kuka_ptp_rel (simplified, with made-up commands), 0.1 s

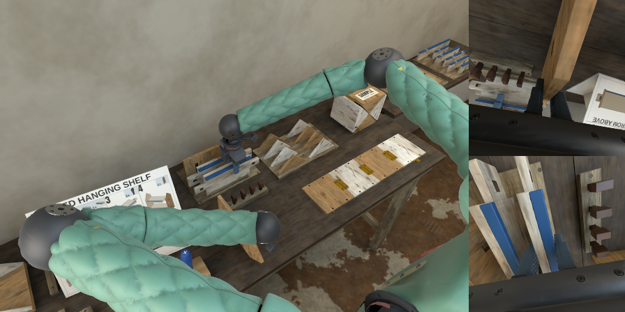R joints 91 23 -114 87 92 -67 -26, 829 -24 94, -1 0 -100, -100 0 1, 25. L joints 94 35 -130 133 -156 77 -61, 605 100 104, 64 -1 -76, 1 100 -1, 12. Torso joints 785. Base. Camera 97 416 1045, 59 -36 -72, -54 -84 -3

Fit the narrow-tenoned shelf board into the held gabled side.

R: PTP_REL {A1 1.23, A2 0.37, A3 0.40, A4 0.87, A5 0.79, A6 -0.90, A7 0.15}
R: GRIP(0.2)
L: PTP_REL {A1 0.10, A2 0.03, A3 0.04, A4 0.11, A5 0.08, A6 0.05, A7 -0.02}
L: GRIP(0.2)
SET_torso({t1 -1.1})
